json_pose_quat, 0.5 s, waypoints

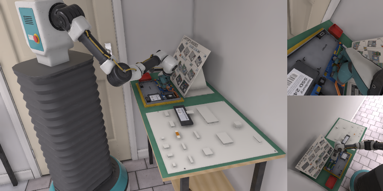R 443 -361 20, 2 2 -100, 60 80 3, 0, tips 17 36 106, 18 58 107, 6 44 68, -10 40 61, -21 40 55. Base. Camera -595 -1132 642, 66 60 -46, 64 -76 -7
{"arm": {"position": [0.443, -0.361, 0.020], "rotation": [0.004, 0.318, 0.948, 0.012], "gripper": 0.000, "thumb": [0.017, 0.036, 0.106], "index": [0.018, 0.058, 0.107], "middle": [0.006, 0.044, 0.068], "ring": [-0.010, 0.040, 0.061], "little": [-0.021, 0.040, 0.055]}, "base": [0.000, 0.000, 0.000]}

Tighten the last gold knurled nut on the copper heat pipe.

{"arm": {"position": [0.440, -0.360, 0.020], "rotation": [0.009, 0.702, 0.712, 0.013], "thumb": [0.019, 0.039, 0.104], "index": [0.019, 0.054, 0.106], "middle": [0.006, 0.044, 0.064], "ring": [-0.010, 0.041, 0.057], "little": [-0.021, 0.041, 0.053]}}
